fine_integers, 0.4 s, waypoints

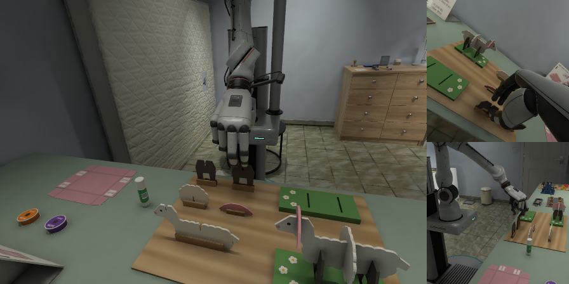R 535 92 119, -1 -1 -100, 100 -2 -1, 23, tips 22 45 176, 34 89 178, 9 89 178, -14 57 94, -31 56 85. Base. Camera 1086 197 442, -85 -29 -43, -29 95 -7
53529,9244,11892,-22433,-21943,183,2271,2156,4475,17647,3387,8868,17795,871,8883,17770,-1387,5695,9391,-3051,5573,8502,0,0,0

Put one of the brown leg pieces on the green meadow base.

54305,9633,8049,-22429,-21947,191,1304,2156,4975,17647,3391,8202,17803,871,8275,17774,-1396,5732,9404,-3021,5573,8526,-15,16,0
